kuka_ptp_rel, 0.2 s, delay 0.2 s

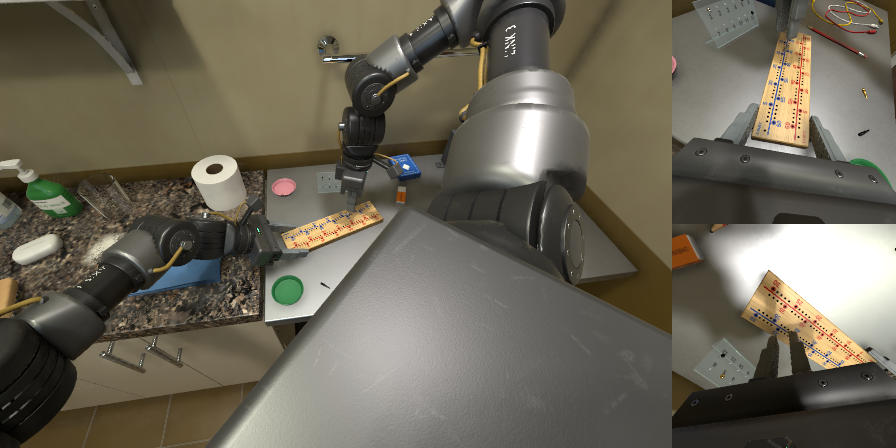R joints -38 116 7 125 -47 2 112, 354 -469 48, 2 8 -100, -41 91 7, 16. L joints 72 -20 -100 54 -34 26 -127, 406 -315 18, -37 -74 -56, -90 44 0, 70. Torso joints 727. Camera 96 -61 566, 38 -50 -78, -80 -60 0

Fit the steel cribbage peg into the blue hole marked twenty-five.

R: PTP_REL {A1 15.96, A2 -0.68, A3 -20.22, A4 0.49, A5 10.30, A6 0.42, A7 -9.48}
L: PTP_REL {A1 0.09, A2 0.08, A3 0.11, A4 0.22, A5 -0.06, A6 -0.10, A7 0.09}
L: GRIP(59.8)
SET_torso({t1 -1.0})
